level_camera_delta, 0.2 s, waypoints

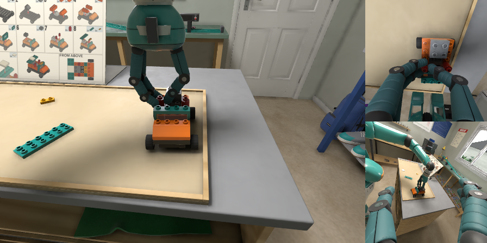R 257 -169 72, -82 23 53, 40 -43 81, 126, tips 0 -75 146, 12 74 147, -12 74 147. L -40 156 298, 1 100 -4, 100 -1 -2, 3, tips 0 12 145, 12 -5 146, -12 -11 146. Base. Head 5 35. Camera 239, 0 58 81, 100 0 0

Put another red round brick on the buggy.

R500500500 L500502500500500500497t500492497i500502500m500511495 B500500500
